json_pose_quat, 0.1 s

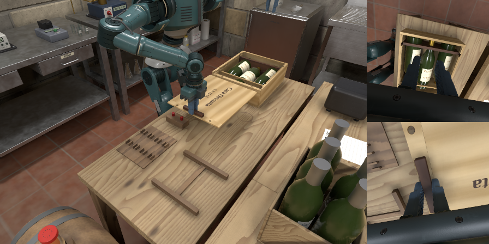R 400 -346 929, 0 0 -100, -1 100 0, 16. L 359 359 1167, -1 0 -100, 100 -1 -1, 26. Base. Camera 891 -1002 1537, -49 60 -63, 77 64 0
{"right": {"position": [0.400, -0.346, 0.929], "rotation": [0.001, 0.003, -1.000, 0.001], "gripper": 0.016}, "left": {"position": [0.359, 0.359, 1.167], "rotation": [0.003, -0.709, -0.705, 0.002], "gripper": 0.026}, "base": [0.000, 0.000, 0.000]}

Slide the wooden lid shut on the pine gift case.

{"right": {"position": [0.401, -0.323, 0.927], "rotation": [0.001, 0.008, -1.000, -0.006], "gripper": 0.000}, "left": {"rotation": [0.003, -0.710, -0.704, 0.003]}}
